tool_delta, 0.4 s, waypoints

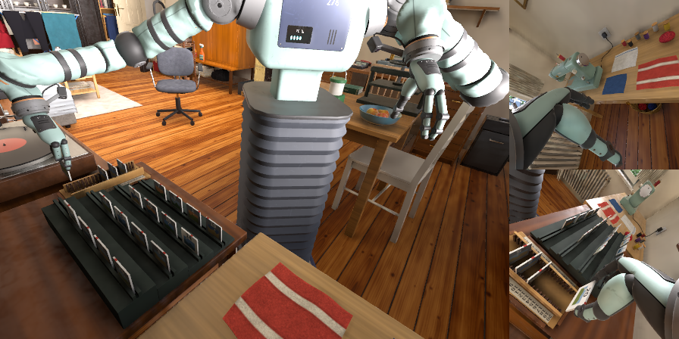R -445 339 535, -12 99 10, 76 16 -63, 31, tips 13 9 105, 13 67 105, 5 38 53. L 312 157 462, 0 100 0, -13 0 99, 81, tips 13 10 103, 18 -89 104, 3 -90 105. Base. Camera 1217, 4 52 85, 100 -7 0

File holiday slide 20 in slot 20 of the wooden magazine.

R500501510500500500484t500509499i501492499m500500500 L500500500500500500500 B500500500
